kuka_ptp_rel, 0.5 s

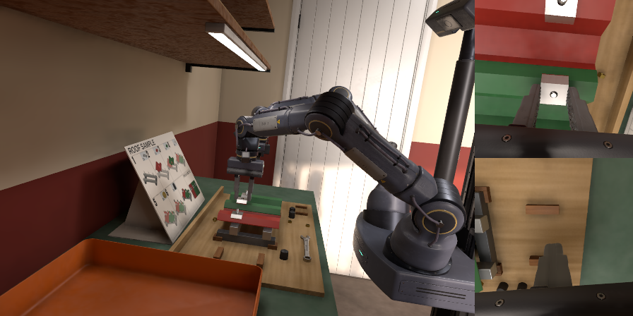R joints 19 38 31 78 -40 75 -166, 543 -258 136, 0 0 -100, 10 -100 0, 0. L joints -9 56 31 67 -44 78 -44, 553 3 111, 0 0 -100, 100 0 0, 31. Torso joints 509. Base. Camera 428 1059 439, 14 -97 -19, -98 -16 9

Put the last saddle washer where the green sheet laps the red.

R: PTP_REL {A1 0.02, A2 0.01, A3 -0.01, A4 0.05, A5 -0.02, A6 -0.07, A7 0.01}
R: GRIP(0.1)
L: PTP_REL {A1 0.99, A2 0.85, A3 1.21, A4 0.72, A5 -1.51, A6 -0.61, A7 0.86}
L: GRIP(0.0)
